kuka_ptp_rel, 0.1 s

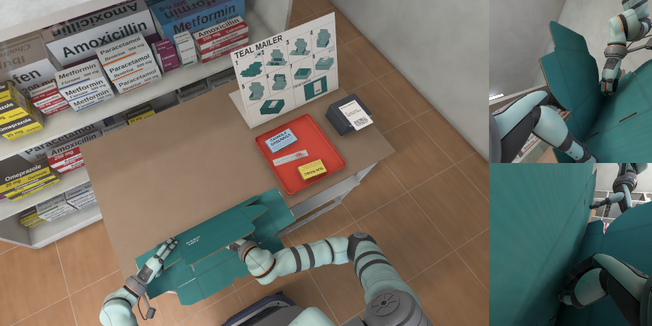R joints 37 33 -60 118 6 -83 29, 471 -63 736, 68 -37 -64, 50 87 2, 13, tips 13 26 105, 17 52 105, 4 52 105. L joints 14 13 8 100 111 -77 -49, 483 143 770, 33 -65 -69, -35 59 -72, 81, tips 13 10 103, 17 -89 103, 3 -89 105. Torso joints 172. Base. Camera 258 2 1719, 38 -20 -91, -46 -89 0

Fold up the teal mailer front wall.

R: GRIP(19.9)
L: PTP_REL {A1 -0.72, A2 -0.21, A3 -0.53, A4 2.88, A5 -5.33, A6 2.37, A7 3.39}
L: SET_index({index_x 0.3, index_y 1.9, index_z 0.3})
